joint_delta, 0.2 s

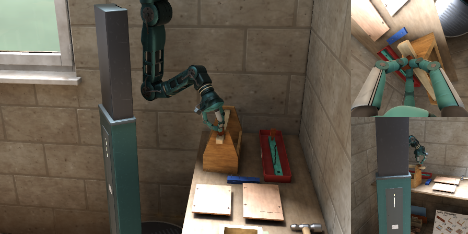R joints 59 -12 135 -15 -77 -144, 238 -274 221, 25 -12 -96, 6 99 -11, 6, tips 0 -13 152, 6 4 149, -12 7 152. Torso joints 827. Base. Camera -508 -1660 921, 34 86 -38, 93 -38 -1

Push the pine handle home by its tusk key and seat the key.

R502493492501516503507t499522487i481489486m529481477 B500500500
